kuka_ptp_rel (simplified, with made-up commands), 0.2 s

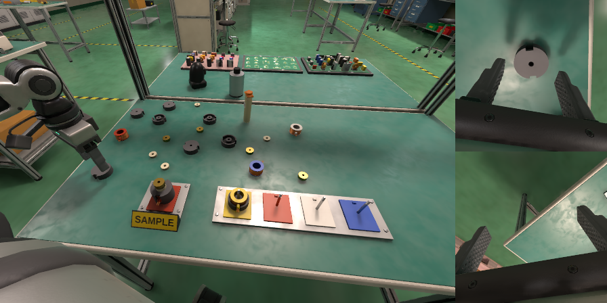R joints 41 107 -6 114 -61 116 -145, 250 -420 281, 0 1 -100, 20 98 1, 110. L joints 118 109 -115 118 83 -96 3, 271 476 51, 0 0 -100, 13 99 0, 64. Torso joints 325. Base. Head 24 45. Camera 115 33 401, 65 29 -70, 41 -91 0

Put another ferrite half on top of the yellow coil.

R: PTP_REL {A1 0.12, A2 0.00, A3 -0.13, A4 0.01, A5 -0.02, A6 0.00, A7 -0.03}
L: PTP_REL {A1 -1.76, A2 -0.24, A3 -2.41, A4 -0.54, A5 -1.35, A6 3.95, A7 -0.04}
